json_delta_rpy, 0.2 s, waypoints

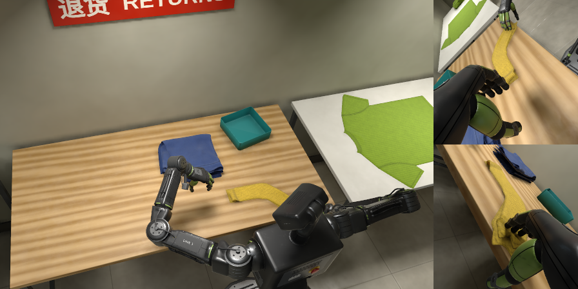R 283 -285 2, 24 16 -96, 79 55 28, 90, tips 15 -5 124, 21 99 125, 4 99 125, -13 99 122, -27 98 105. L 479 188 184, 0 0 -100, 17 99 0, 59, tips 15 -10 125, 21 -84 125, 4 -84 125, -13 -85 121, -28 -87 110. Base. Camera -410 591 1673, 57 -30 -77, -38 -92 8

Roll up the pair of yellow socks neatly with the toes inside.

{"right": {"position": {"x": -8.6, "y": -5.1, "z": -8.0}, "rotation": {"roll": 5.9, "pitch": -7.9, "yaw": 0.0}, "thumb": {"thumb_x": 0.1, "thumb_y": 0.7, "thumb_z": 0.1}, "index": {"index_x": -1.0, "index_y": -0.9, "index_z": 0.0}, "middle": {"middle_x": 0.1, "middle_y": -0.7, "middle_z": 0.3}, "ring": {"ring_x": 0.1, "ring_y": -1.6, "ring_z": -0.1}, "little": {"little_x": -0.2, "little_y": 0.6, "little_z": -0.1}}, "left": {"position": {"x": 0.0, "y": 0.3, "z": -0.3}, "rotation": {"roll": 0.5, "pitch": 0.0, "yaw": 0.3}, "thumb": {"thumb_x": -0.2, "thumb_y": 0.2, "thumb_z": 0.0}, "index": {"index_x": -0.1, "index_y": 1.5, "index_z": 0.0}, "middle": {"middle_x": 0.1, "middle_y": 1.5, "middle_z": 0.0}, "ring": {"ring_x": 0.0, "ring_y": -0.2, "ring_z": 0.0}, "little": {"little_x": 0.0, "little_y": 0.5, "little_z": 0.0}}, "base": {"forward": 0.8, "left": -0.1, "turn_left": 0.0}}
